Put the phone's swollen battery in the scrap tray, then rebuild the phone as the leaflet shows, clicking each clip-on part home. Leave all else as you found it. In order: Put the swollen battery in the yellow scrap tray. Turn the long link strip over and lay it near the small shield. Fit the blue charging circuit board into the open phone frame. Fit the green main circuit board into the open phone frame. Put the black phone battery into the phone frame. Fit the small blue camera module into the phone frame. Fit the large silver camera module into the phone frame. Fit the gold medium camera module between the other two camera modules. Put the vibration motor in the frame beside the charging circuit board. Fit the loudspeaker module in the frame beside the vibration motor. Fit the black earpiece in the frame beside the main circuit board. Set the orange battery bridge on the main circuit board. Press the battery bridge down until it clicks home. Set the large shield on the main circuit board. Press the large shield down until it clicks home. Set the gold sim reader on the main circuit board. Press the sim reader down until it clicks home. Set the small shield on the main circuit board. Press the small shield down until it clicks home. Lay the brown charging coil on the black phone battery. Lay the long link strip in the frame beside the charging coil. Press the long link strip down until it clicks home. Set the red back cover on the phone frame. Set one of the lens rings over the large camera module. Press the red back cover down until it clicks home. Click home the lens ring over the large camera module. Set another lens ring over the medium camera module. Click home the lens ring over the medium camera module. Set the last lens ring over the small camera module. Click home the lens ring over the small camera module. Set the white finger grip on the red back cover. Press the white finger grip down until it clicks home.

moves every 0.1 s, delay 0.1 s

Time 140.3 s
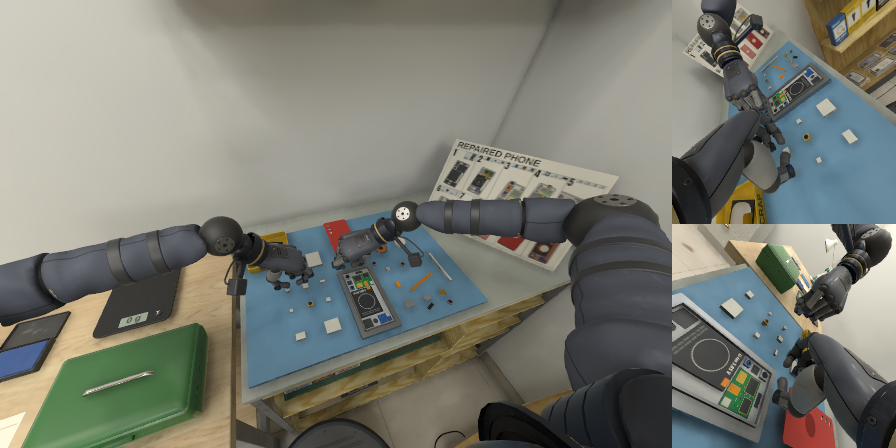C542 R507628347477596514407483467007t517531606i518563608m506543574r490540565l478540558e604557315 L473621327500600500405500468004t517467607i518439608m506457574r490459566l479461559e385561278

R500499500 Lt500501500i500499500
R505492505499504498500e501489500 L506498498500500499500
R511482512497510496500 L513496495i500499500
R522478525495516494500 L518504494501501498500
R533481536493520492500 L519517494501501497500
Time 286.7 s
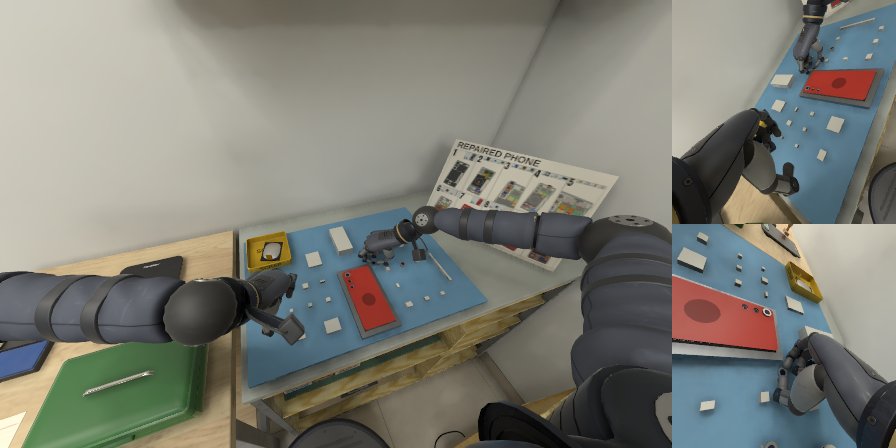C542 R529641360495600501402495520003t517533607i518560609m506543574r491540566l479539559e610563309 L473609306500600500472500404028t516483607i516423607m506457574r490460566l479461560e384558278

Rt501503498i501497498
Ri500497499m500500497
Rt500503499m500500497r500500497l501501498
R500497500m500500497l501501498
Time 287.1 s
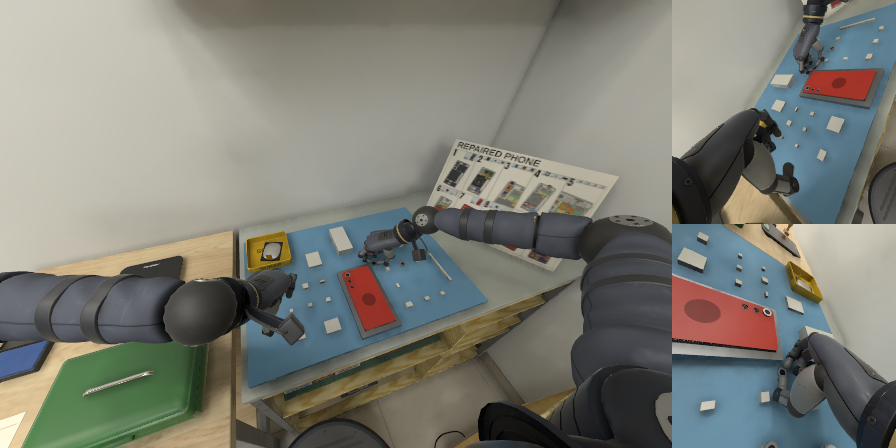C542 R529641360495600500402495520003t518533606i518559608m506544571r491540563l479539557e610563309 L473609306500600500472500404028t516483607i516423607m506457574r490460566l479461560e384558278

R500493500m500500497l500501498
R500488500m500500497r499501498l500501498
R501486500
R501486500
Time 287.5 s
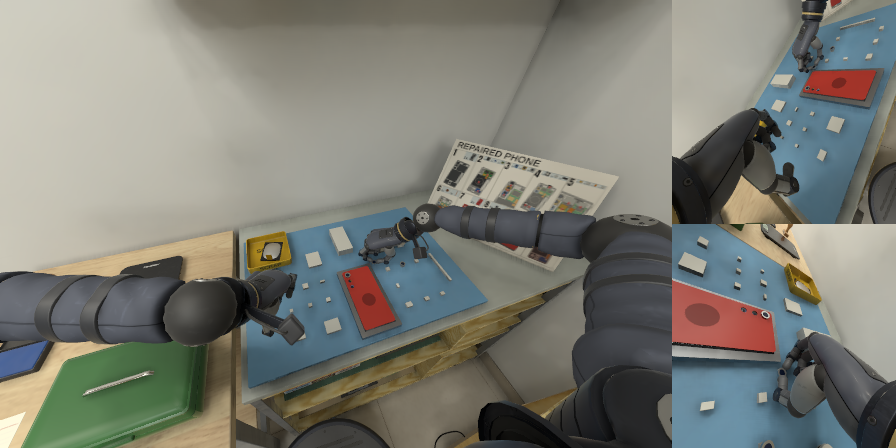C542 R529638360495600500402495520003t518533606i518559608m506544567r490540560l479541554e610562309 L473609306500600500472500404028t516483607i516423607m506457574r490460566l479461560e384558277

R500488499
R500492500
R500495500
hold
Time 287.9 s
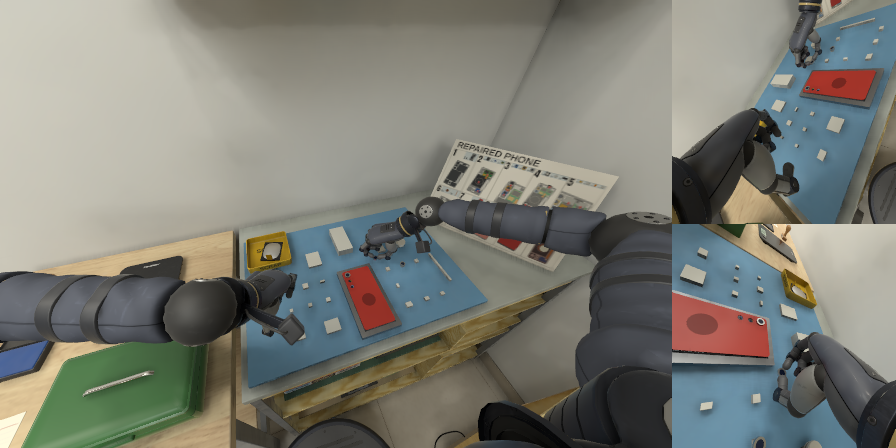C542 R529633360495600501402495520003t518533606i518559608m506544566r490541559l479541554e611560308 L473609306500600500472500404028t516483607i516423607m506457574r490460566l479461560e384558278

R500499500
hold
hold
R493496493e499493502
R485493486e498491503
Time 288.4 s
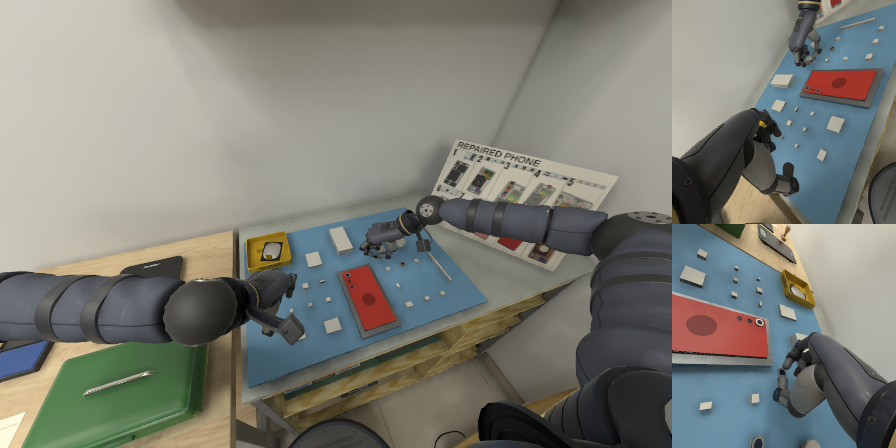C542 R529633360495600500402495520003t518533606i518559608m506544566r490541559l479541554e612560308 L473609306500600500472500404028t516483607i516423607m506457574r490460566l479461560e384558278

R475492478499500499500
R469495472498500499500
R468498472498500499500
R472501475498500499500
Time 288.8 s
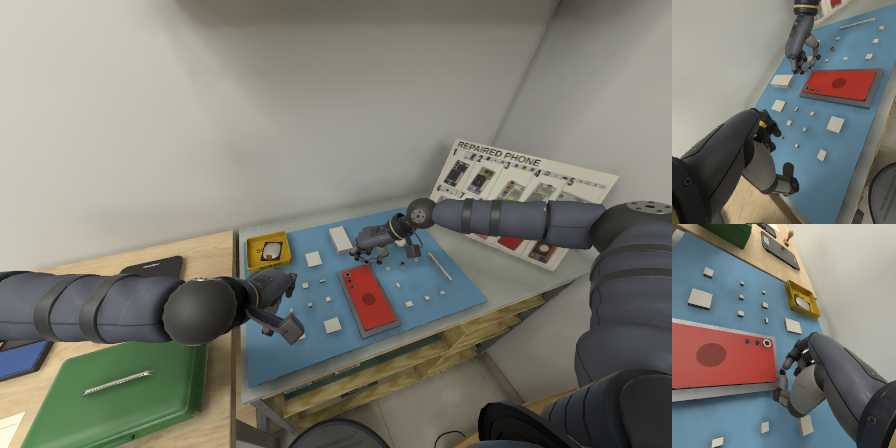C542 R520630351496600499402496520003t518533606i518559608m506544566r490541559l479541554e610556310 L473609306500600500472500404028t516483607i516423607m506457574r490460566l479461560e384557278

R478503480
R485504485499500500500
R491504491
R496503496
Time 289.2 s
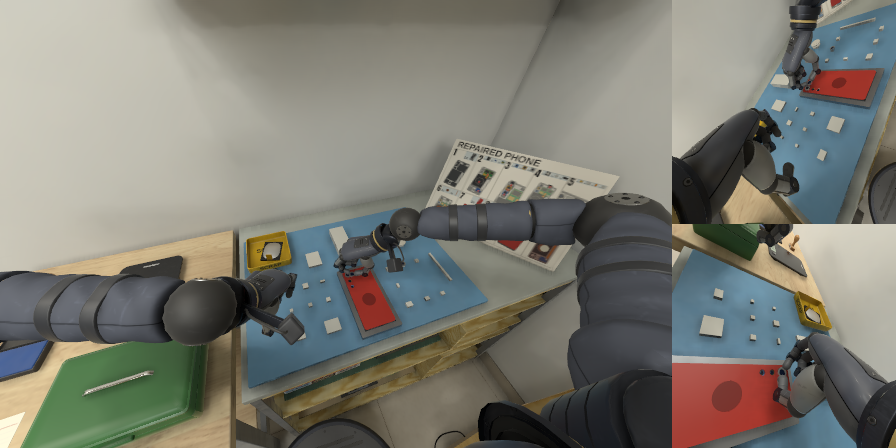C542 R510631342497600497402498520003t518533606i518559608m506544566r490541559l479541554e605556314 L473609306500600500472500404028t516483607i516423607m506457574r490460566l479461560e384557278

R498502498
hold
hold
hold
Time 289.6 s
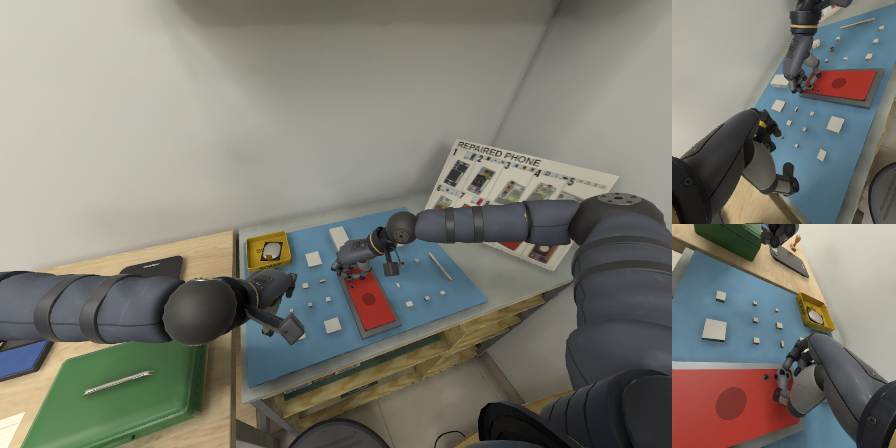C542 R509632341497600497402498520003t518533606i518559608m506544566r490541559l479541554e604556315 L473609306500600500472500404028t516483607i516423607m506457574r490460566l479461560e384558278

R501503500500499500500
R501507501
R501508501
R501507500
R500504500
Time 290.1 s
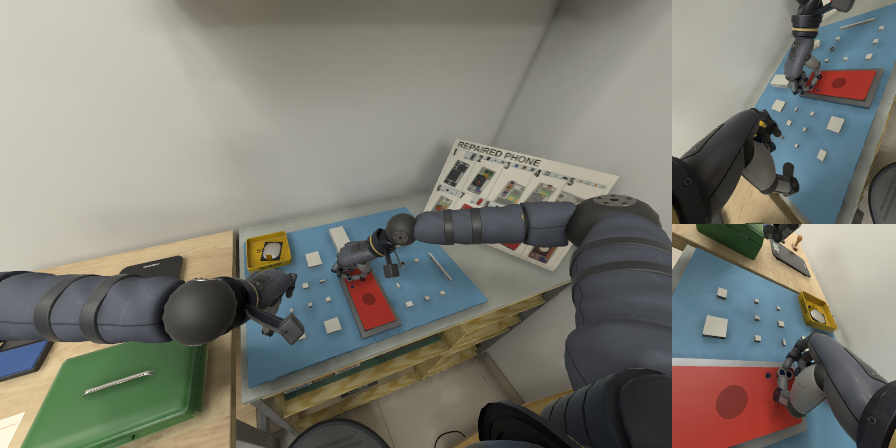C542 R509634341497600497402498519003t518533606i518559608m506544566r490541559l479541554e604558315 L473609306500600500472500404028t516483607i516423607m506457574r490460566l479461560e384558278

R500502500t500502499r500501500e498496502
Rt500501500i500499500e499497501
Rt500499500i500501500r500499500
Rt500498500i500503500r500499500
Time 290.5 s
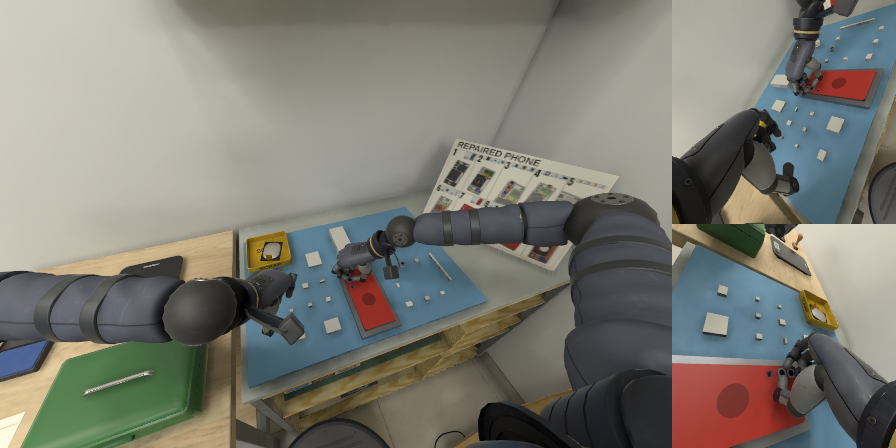C542 R509635341497600497402498519003t518533606i518559608m506544566r490541559l479541554e604557315 L473609306500600500472500404028t516483607i516423607m506457574r490460566l479461560e384557278

Rt500497500
Rt500499500i499503500m500500501r500500501l500500501
Rm500500504r500500503l500498503
R499497500i500501500m500500506r500500504l500499504
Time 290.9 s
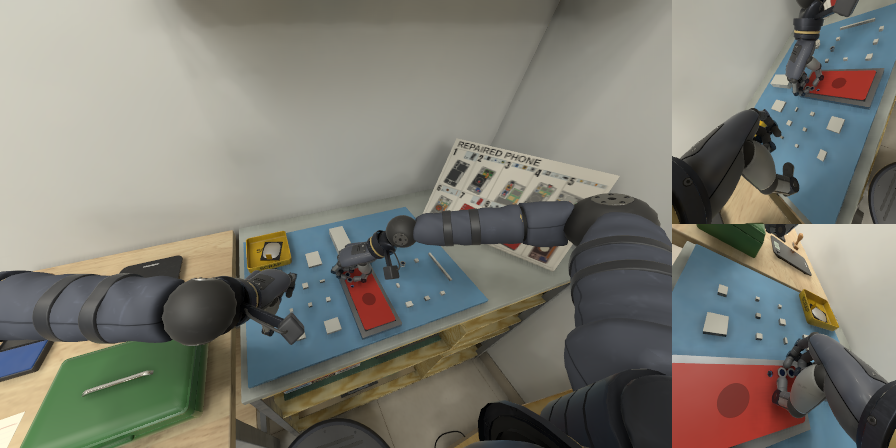C542 R509635341497600497402498519007t518531606i518562608m506544566r490540559l479541554e604557315 L473609306500600500472500404028t516483607i516423607m506457574r490460566l479461560e384557278

R500495500501500500500t500504500i501495500m500500507r500500506l501498505
R500495499502500500500t500505500
R500496499503500500500
Ri500495500
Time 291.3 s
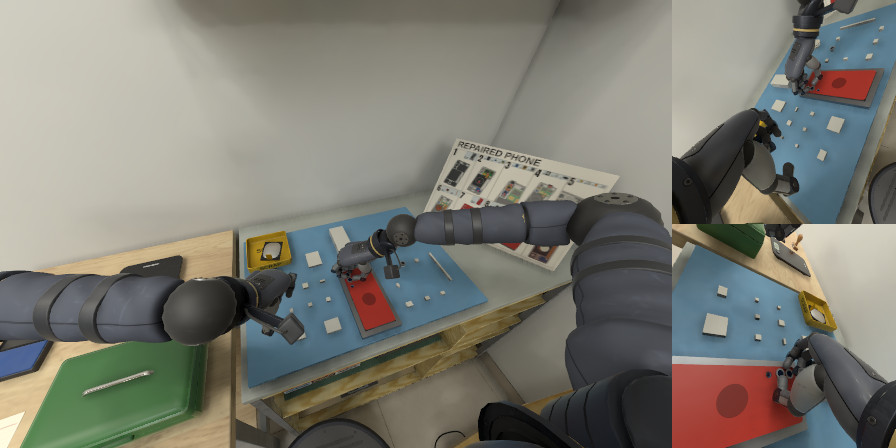C542 R509634341497600498402498519002t518534606i519559608m506543574r490540566l479539559e604556315 L473609306500600500472500404028t516483607i516423607m506457574r490460566l479461560e384557278

R500500499501500501500i500495500
R500502500t500501500i501495500
R500503500t500502500i501496499
R500502500t500503500
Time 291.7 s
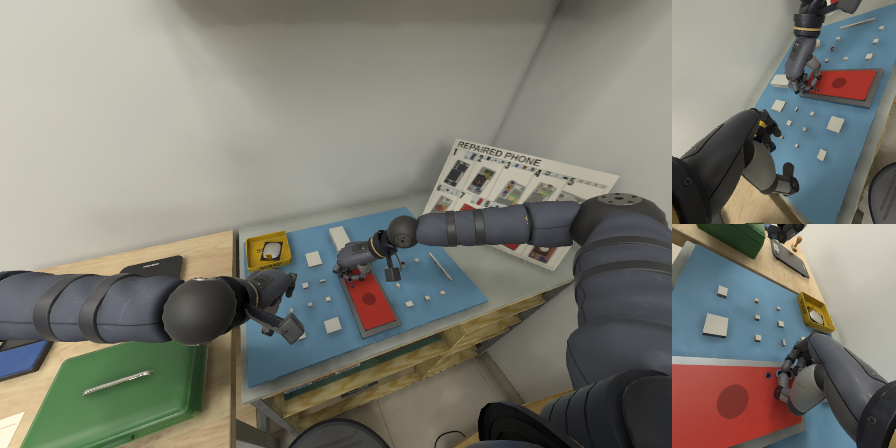C542 R509633341496600500402496519000t518537606i519554608m506543574r490540566l479539560e605556314 L473609306500600500472500404028t516483607i516423607m506457574r490460566l479461560e384557278

R500503500t500504500i500498500
R500505500t500504500
R500508499t500504500
R500511499500500499500t500501499i500498499m500500499r500500499
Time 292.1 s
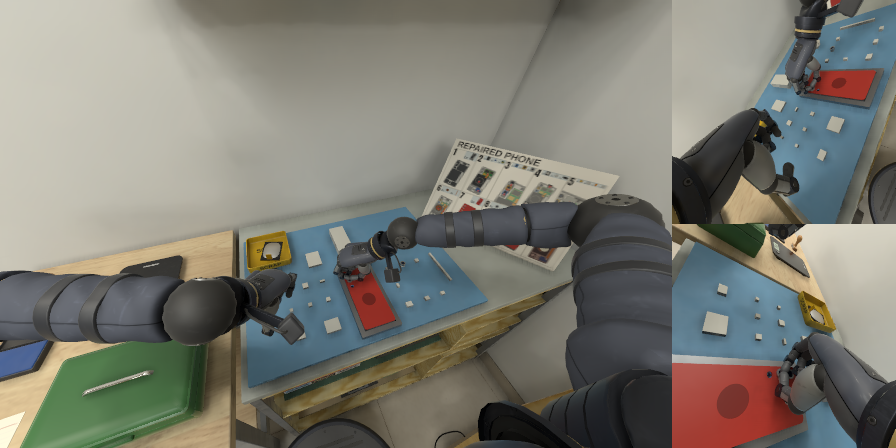C542 R509634341496600501402496519000t518539606i519551608m506543574r490540566l479539560e605557315 L473609306500600500472500404028t516483607i516423607m506457574r490460566l479461560e384557278

R500514499t500502499i500497499m500500497r500500497l500500498
R500514500
Rt501503500m500500497r500500497l501500497
R502509499m500500497r500500497
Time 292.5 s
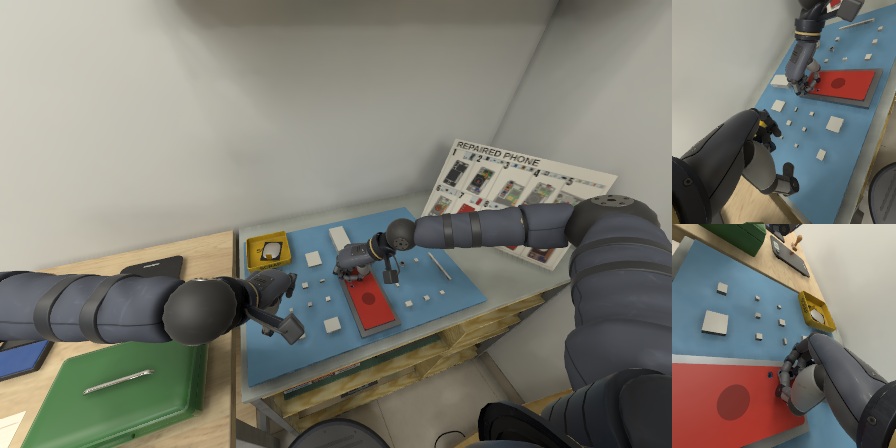C542 R509635342496600501402496519000t517539604i520550606m506543572r490540564l479539558e604558316 L472609306500600500472500404028t516483607i516423607m506457574r490460566l479461560e384558278

R502504499
R502498499t501501501i500502501m500500499r500500499
R501492500t500497501i499507501m500500502r500500502l500500501
R501486501t500494501i499510501m500499504l500500502
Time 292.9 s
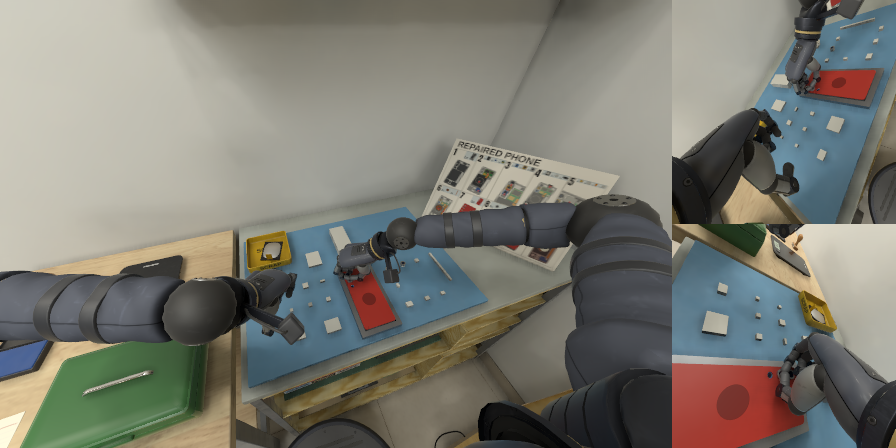C542 R509635341497600500402497519000t517539606i519551607m506543569r490540562l480539556e605557314 L473609306500600500472500404028t516483607i516423607m506457574r490460566l479461560e384557277

R501482503
R501483505m500500502r500500502l500500502e502490499
R501487506m500501502
R500491505r500500502
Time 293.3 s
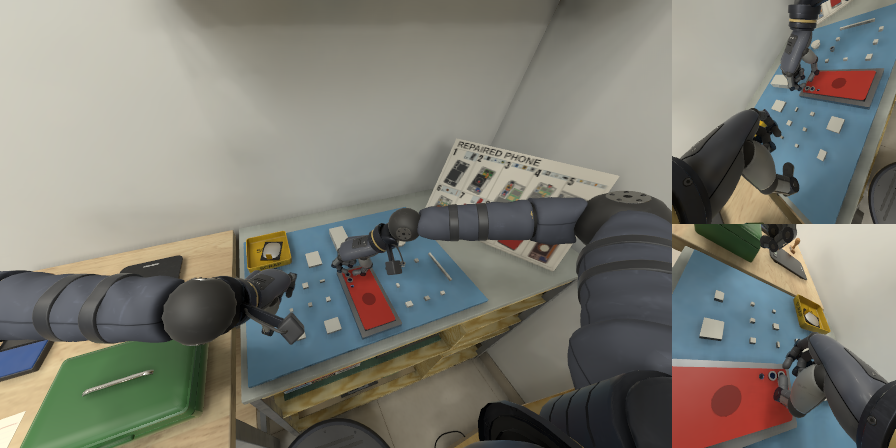C542 R510629342497600501402497519002t517534606i518560608m507543573r490540564l479539558e605554314 L473609306500600500472500404028t516483607i516423607m506457574r490460566l479461560e384557278

R500495503
hold
hold
hold
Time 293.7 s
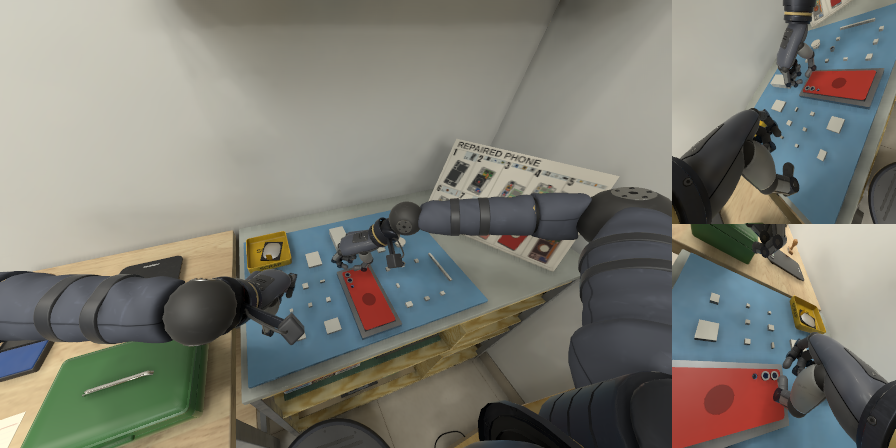C542 R510626344497600501402497519004t517533607i518561608m507544575r490540566l479539559e605553314 L473609306500600500472500404028t516483607i516423607m506457574r490460566l479461560e384558278

R512497504500494500500t500497500i499503500
R524495509500487500500
R537495513500481500500t500498500e516513485
R547498515499476500500
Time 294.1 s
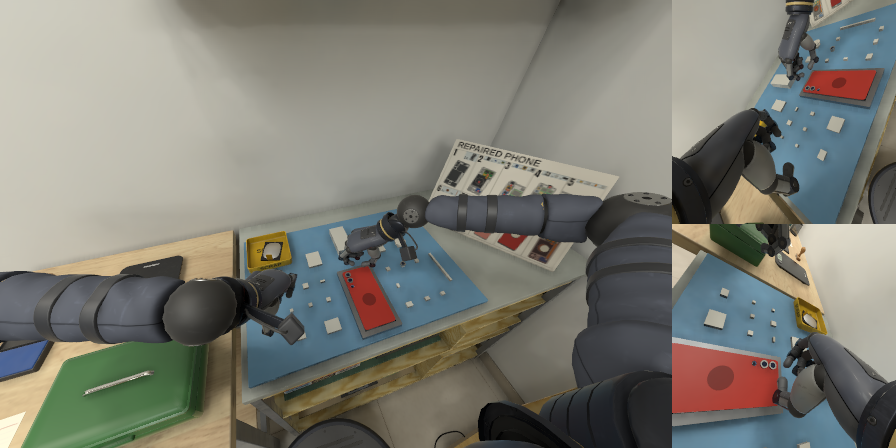C542 R517624346497600500400497506008t517531607i518563608m507544575r490540566l479539559e608554312 L473609306500600500472500404028t516483607i516423607m506457574r490460566l479461560e384558278

R551501517499473501500
R549504517500473501500
R544508516500475501500
R539510514499477500500
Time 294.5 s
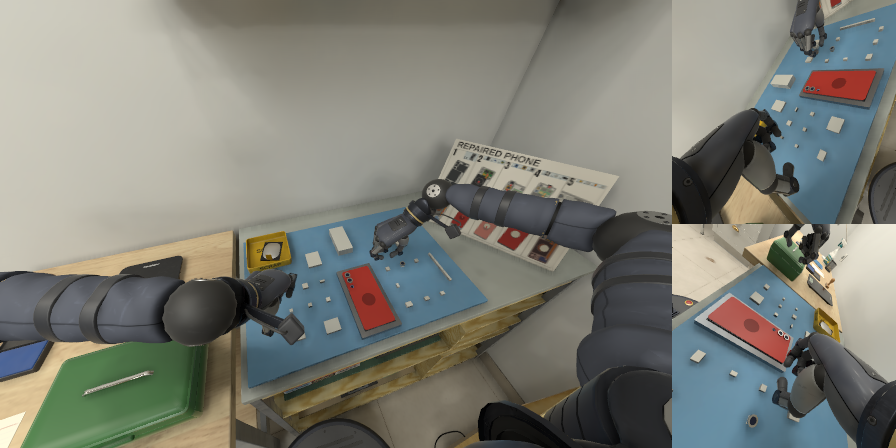C542 R538625353496600499405495469008t517531607i518564608m507544575r490540566l479539559e612559308 L473609306500600500472500404028t516483607i516423607m506457574r490460566l479461560e384558278

R530511510499482499500e490503509
R520512507500487499500e491502508
R511510504500492499500 L500500500
R505507502500495499500
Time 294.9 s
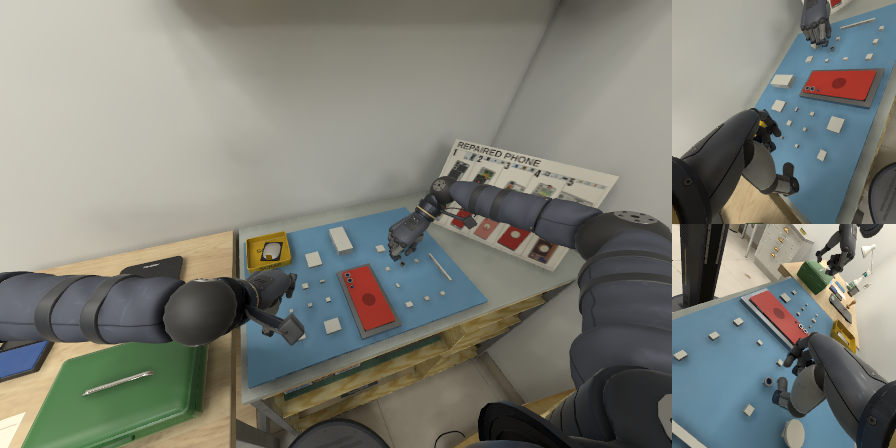C542 R548629357495600497414495448008t517531607i518564608m507544575r490540566l479539559e609562310 L473609306500600500472500404028t516483607i516423607m506457574r490460566l479461560e384558277

hold
hold
hold
R502507500
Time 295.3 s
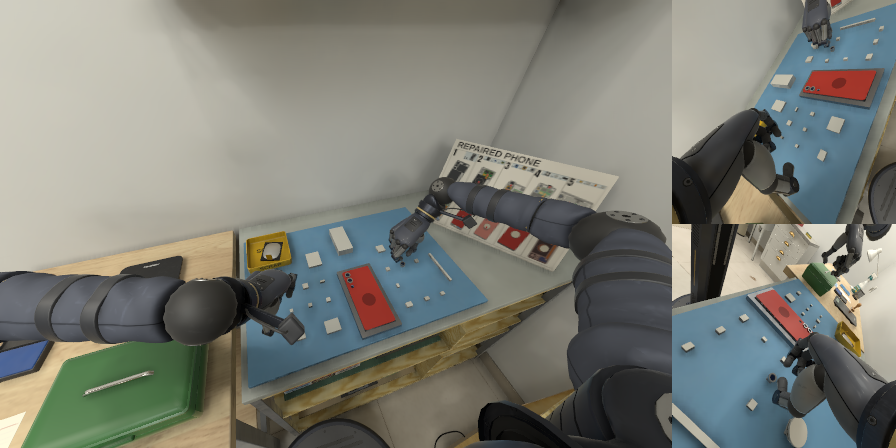C542 R550631358496600497417495445008t517531607i518564608m507544575r490540566l479539559e607563311 L473609306500600500472500404028t516483607i516423607m506457574r490460566l479461560e384558278

R504513501
R503515501
R501514500
R499510499
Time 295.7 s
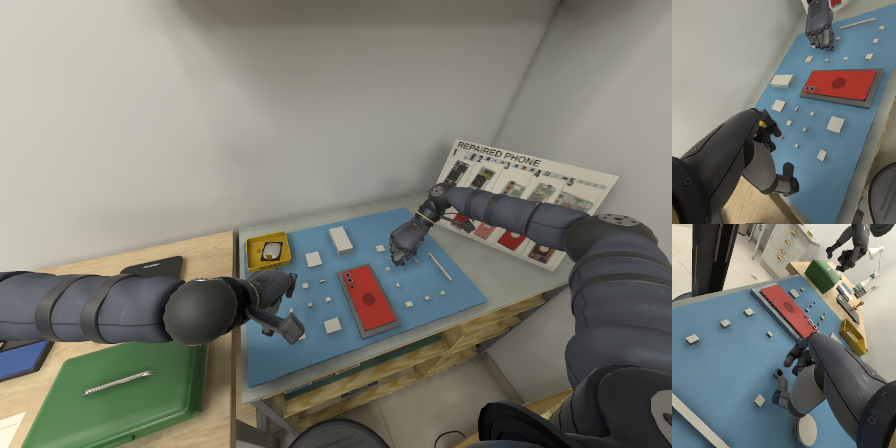C542 R551636358496600497417495445008t517531607i518564608m507544575r490540566l479539559e607564312 L473609306500600500472500404028t516483607i516423607m506457574r490460566l479461560e384558278

R499506499
R500503500
hold
hold
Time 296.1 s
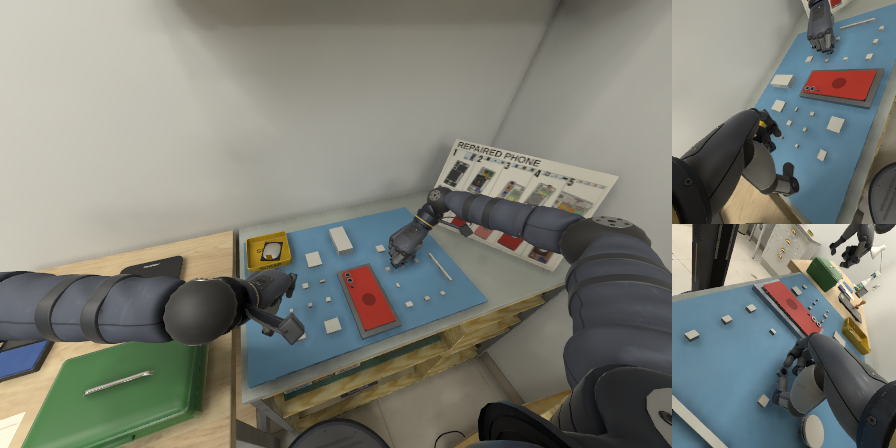C542 R551639358496600497417495445008t517531607i518564608m507544575r490540566l479539559e606566312 L473609306500600500472500404028t516483607i516423607m506457574r490460566l479461560e384558278

Rt500504500i500496500
Rt500505500i501495500
Ri501495500
Rt500500499i500499500
Ri500497498m500500499r500501499
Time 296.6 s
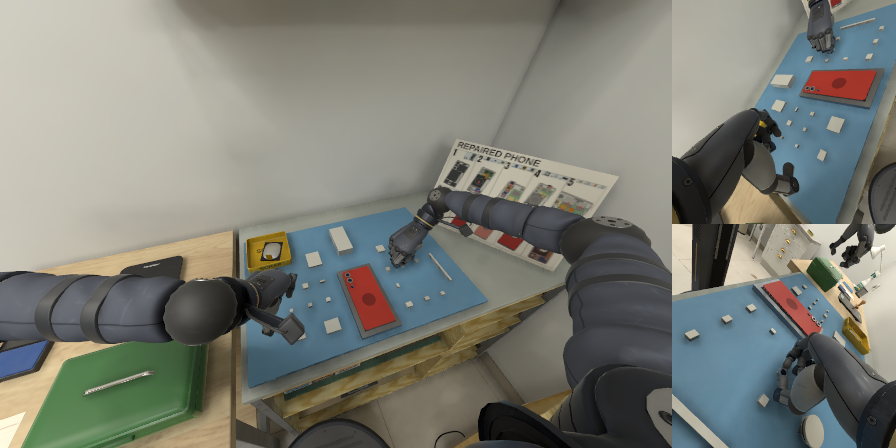C542 R551639358496600497417495445003t517534607i518560609m507544575r490540566l479539559e606566312 L473609306500600500472500404028t516483607i516423607m506457574r490460566l479461560e384558278

Rt501501498m500500497r500500497l500501498
Rt501502499i501496498
Rt501503499m500500497r500500497l501500497
Rt500503499m500500497r500500497l500500498
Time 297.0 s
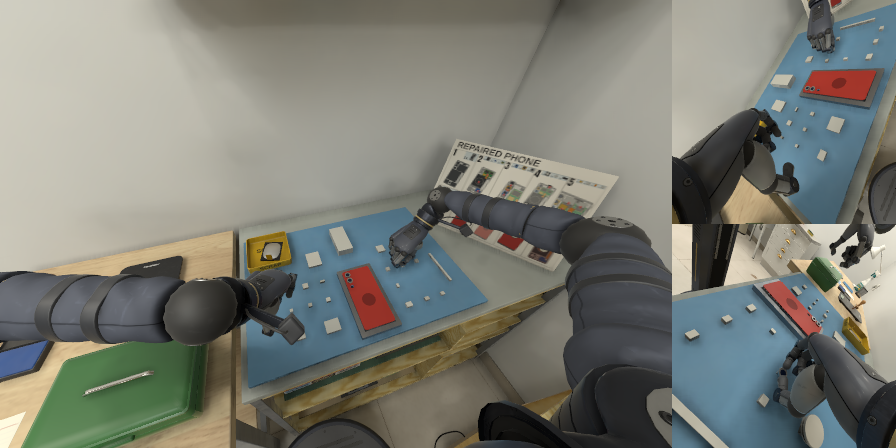C542 R551639358496600497417495445003t518533606i518559607m507544572r491540564l479539558e606566312 L473609306500600500472500404028t516483607i516423607m506457574r490460566l479461560e384558278

R500497500m500500497l500500498
R500493500m500500497r499501498l500501498
R500489500
R500486500m500500498r500501499
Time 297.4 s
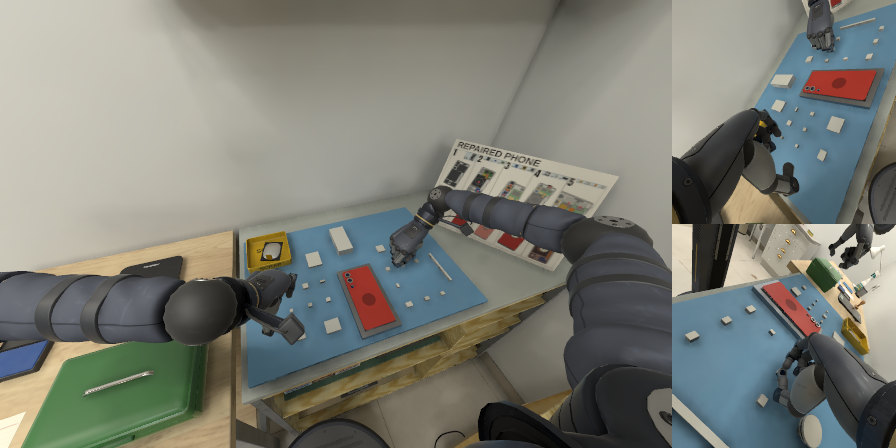C542 R551637358496600497417495445003t518533606i519559608m507544569r490540561l479540555e606565312 L473609306500600500472500404028t516483607i516423607m506457574r490460566l479461560e384558278

R500486500
R500488500
R500492500
R500495501e500494501
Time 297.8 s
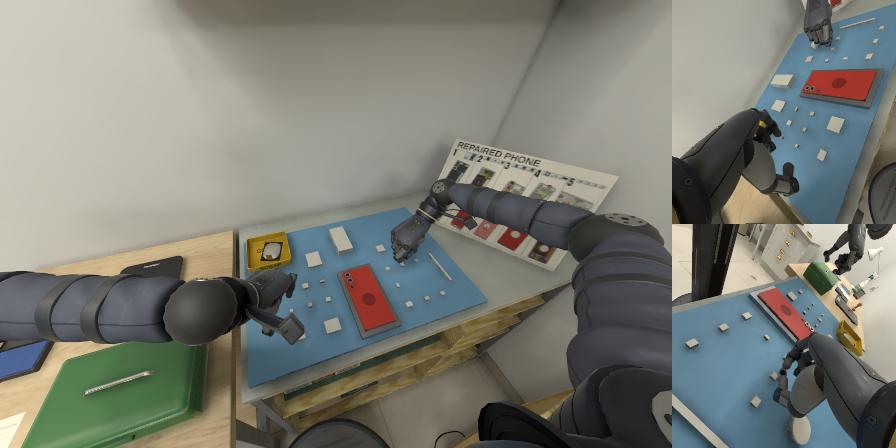C542 R551632358496600497417495445003t518533606i519559608m507544567r490541560l479540554e608563311 L473609306500600500472500404028t516483607i516423607m506457574r490460566l479461560e384558278

hold
R500499500
hold
hold
R489499494500506499500
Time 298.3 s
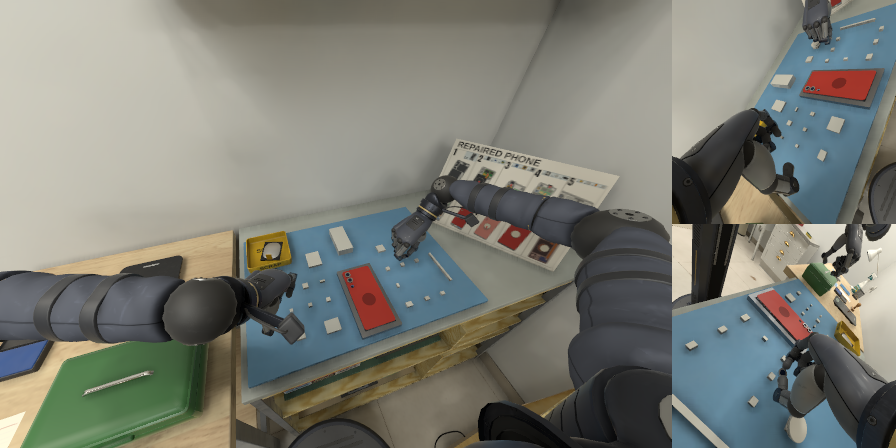C542 R551630358496600497417495445003t518533606i519559608m507544567r491541560l479540554e608562311 L473609306500600500472500404028t516483607i516423607m506457574r490460566l479461560e384557278

R476498487500513499500
R464497480500520499500
R455497476500525499500
R451498474500527499500e506493495
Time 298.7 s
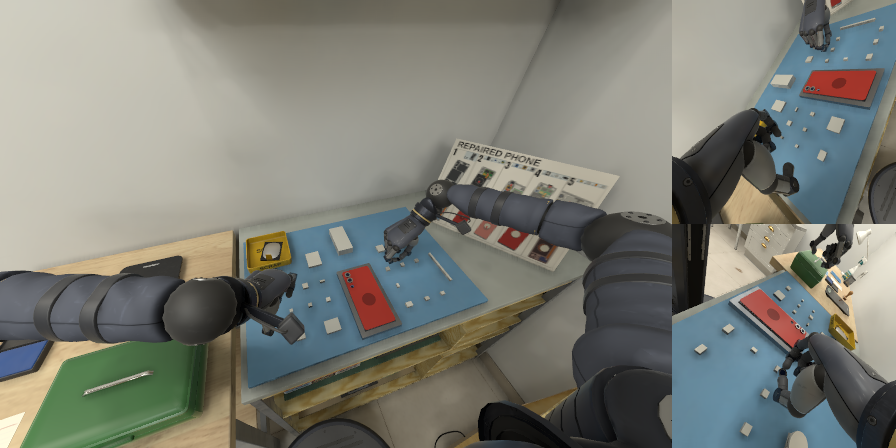C542 R542630353498600497408497460003t518533606i519559608m507544567r491541560l479540554e611561309 L473609306500600500472500404028t516483607i516423607m506457574r490460566l479461560e384557277

R451499474499527500500
R455501476499525500500
R459502478499522500500
R468503483500517500500
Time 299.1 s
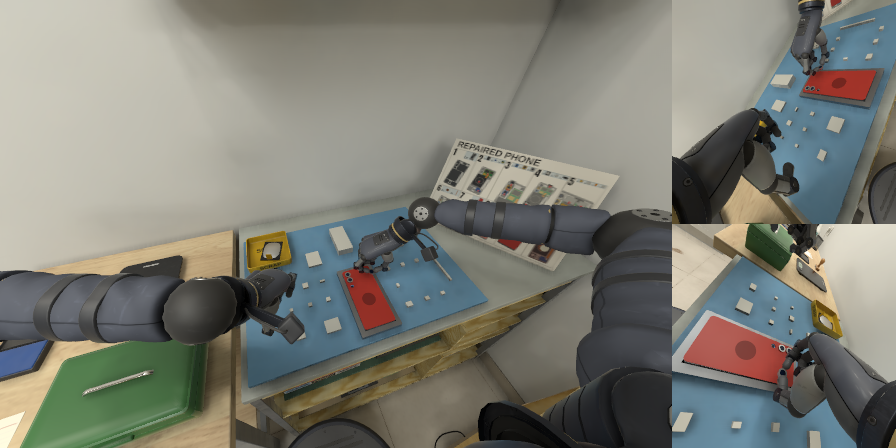C542 R522629343499600497400498498003t518533606i519559608m507544567r491541560l479540554e611559309 L473609306500600500472500404028t516483607i516423607m506457574r490460566l479461560e384557278

R476503487500513501500
R486504492500508501500
R493503496500504500500e496497504
R498501499500502500500
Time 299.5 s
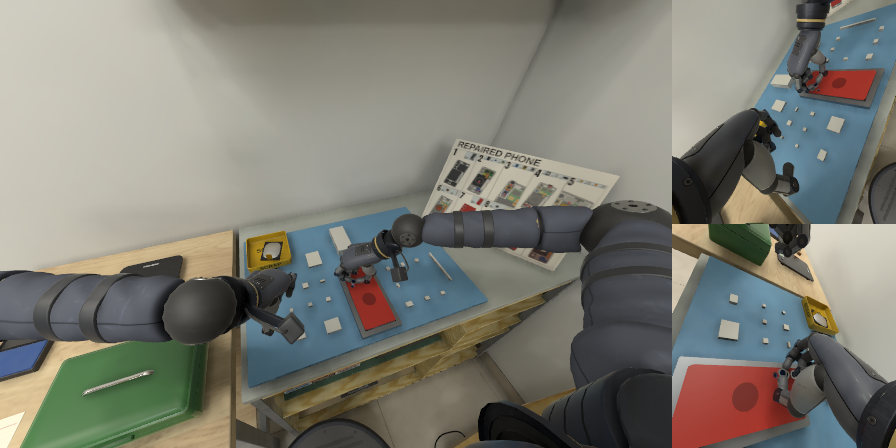C542 R511631337498600497402498518003t518533606i519559608m507544567r491541560l479540554e608558312 L473609306500600500472500404028t516483607i516423607m506457574r490460566l479461560e384557278

hold
Ri500498499r499501499
hold
R500501500
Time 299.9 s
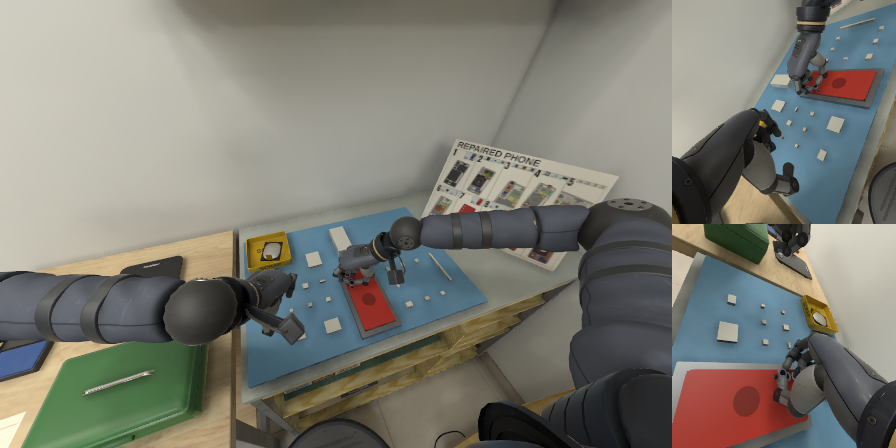C542 R510632337498600497402498520003t518533606i518559608m507544567r490541560l479540554e607557312 L473609306500600500472500404028t516483607i516423607m506457574r490460566l479461560e384558278

R501504500
R502507500
R501508501
R500506500
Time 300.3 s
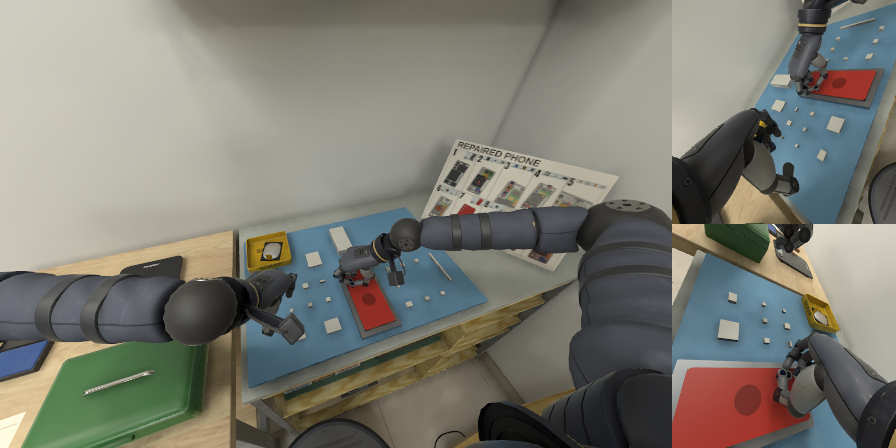C542 R511633337498600497402498519003t518533606i518559608m507544567r490542559l479540554e607558312 L473609306500600500472500404028t516483607i516423607m506457574r490460566l479461560e384558278

R500504500
R500503500i500498500
Rt500501500i500499500
R500500500500501500500t500499500i500501500
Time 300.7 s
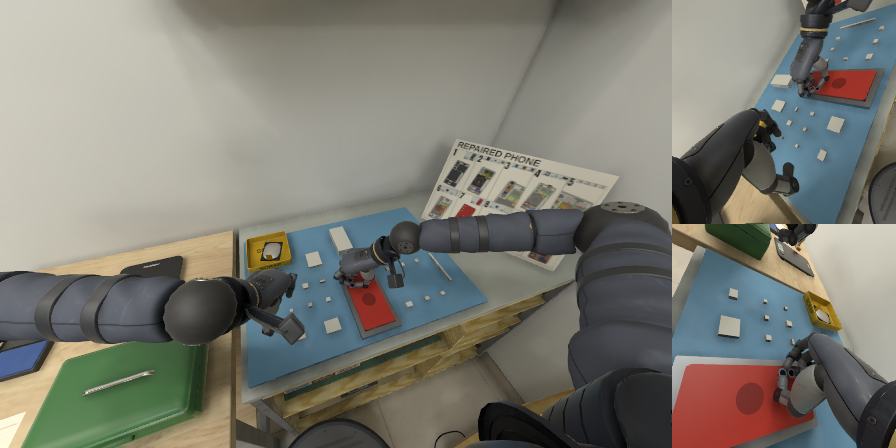C542 R511635337498600497402498519003t518533606i518559608m507544567r490542559l479540554e607559313 L473609306500600500472500404028t516483607i516423607m506457574r490460566l479461560e384558278

Rt500497500i500502500
hold
Rt500499500i500502500m500500502r500500502l500500501
Ri500502500m500500504r500498503l500500502
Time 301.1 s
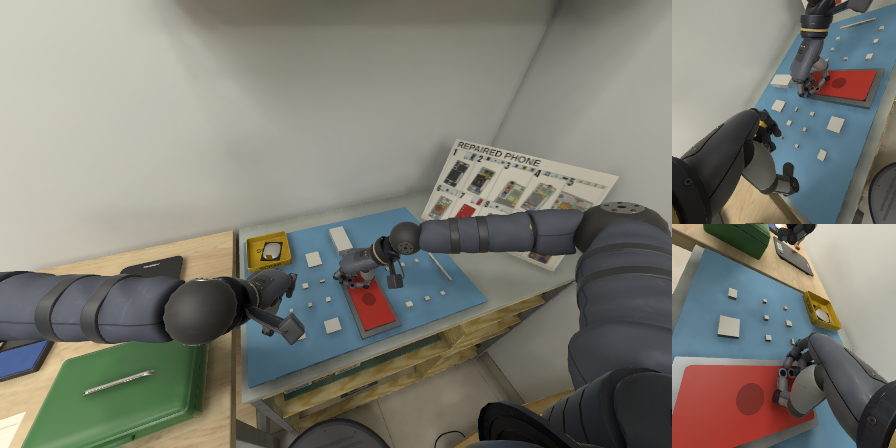C542 R511635337498600497402498520007t518531606i518561608m507544567r490542559l479540554e607559312 L473609306500600500472500404028t516483607i516423607m506457574r490460566l479461560e384558278

R500497500m500500506r500498503
R500495500t500504500i500496500m500500506r500499505l501499505
R500495500502500501500t500505500
R500496499503500501500i500495500
